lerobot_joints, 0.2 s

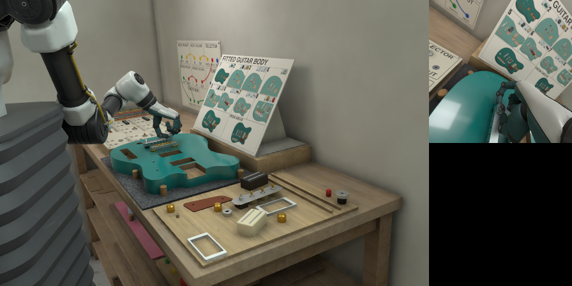R joints 24 -3 74 -37 -84 69, 521 -306 908, 0 0 -100, 35 -94 0, 3, tips 7 35 107, 28 59 107, 6 45 69, -10 42 62, -22 40 56. Torso joints 457. Base. Camera -728 -536 1272, 95 6 -30, 4 -100 -7
{"j1.pos": 23.5, "j2.pos": -2.7, "j3.pos": 74.3, "j4.pos": -37.3, "j5.pos": -84.5, "j6.pos": 69.3, "grip.pos": 3, "thumb_x.pos": 6.8, "thumb_y.pos": 34.7, "thumb_z.pos": 106.6, "index_x.pos": 28.1, "index_y.pos": 59.5, "index_z.pos": 107.5, "middle_x.pos": 6.2, "middle_y.pos": 45.1, "middle_z.pos": 69.1, "ring_x.pos": -9.7, "ring_y.pos": 42.1, "ring_z.pos": 62.1, "little_x.pos": -21.7, "little_y.pos": 40.3, "little_z.pos": 56.0, "t1.pos": 456.7, "forward.pos": 0.0, "left.pos": 0.0, "turn_left.pos": 0.0}

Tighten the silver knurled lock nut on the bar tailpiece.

{"j1.pos": 23.5, "j2.pos": -2.7, "j3.pos": 74.2, "j4.pos": -37.3, "j5.pos": -84.4, "j6.pos": 69.3, "grip.pos": 0, "thumb_x.pos": 12.3, "thumb_y.pos": 38.0, "thumb_z.pos": 104.8, "index_x.pos": 24.2, "index_y.pos": 55.1, "index_z.pos": 104.8, "middle_x.pos": 6.2, "middle_y.pos": 45.1, "middle_z.pos": 68.3, "ring_x.pos": -9.7, "ring_y.pos": 42.1, "ring_z.pos": 61.7, "little_x.pos": -21.3, "little_y.pos": 40.4, "little_z.pos": 55.6, "t1.pos": 456.6, "forward.pos": -0.1, "left.pos": 0.2, "turn_left.pos": 0.0}
